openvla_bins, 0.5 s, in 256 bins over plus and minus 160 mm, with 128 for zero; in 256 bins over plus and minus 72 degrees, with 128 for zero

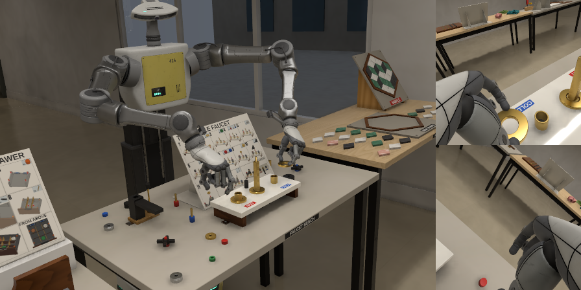R -1 140 1372, 5 95 30, 80 14 -58, 38, tips 13 14 127, 16 88 129, 6 47 80, -11 43 71. L 262 69 1707, -32 95 8, -50 -23 84, 28, tips 15 -20 124, 21 -80 125, 7 -49 68, -11 -46 60. Base. Camera 717, -6 -95 -30

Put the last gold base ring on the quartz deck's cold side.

127 128 128 128 128 128 92 128 128 128 128 128 128 128 128 128 128 128 128 93 148 102 129 133 130 31 128 128 127 128 128 128 128 128 128 128 128 128 128 128 128
